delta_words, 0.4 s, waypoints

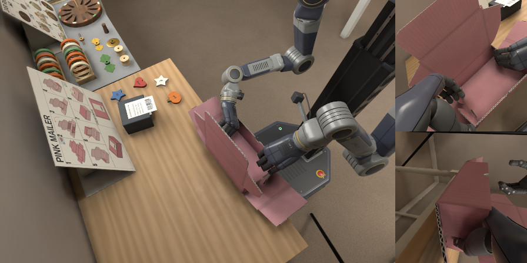R 37 797 413, -64 57 -52, 58 -8 -81, 0, tips 16 41 125, 22 53 125, 4 53 126, -12 53 122, -27 59 108. L 201 686 289, 10 98 17, 93 -16 34, 53, tips 15 -7 125, 21 -74 125, 4 -76 125, -12 -76 121, -27 -78 109. Base. Camera 832, -4 87 48, 100 5 0

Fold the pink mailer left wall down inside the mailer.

R left 1 down 6 near 1 tipnear 1 tipleft 1 open 1t503531485i497484492m500490495r501495498l500500500 L right 16 up 19 near 37 tipaway 1 cw 12 tipleft 12 close 25t501476497i500509498m500506499r500500500l500500500 B500500500
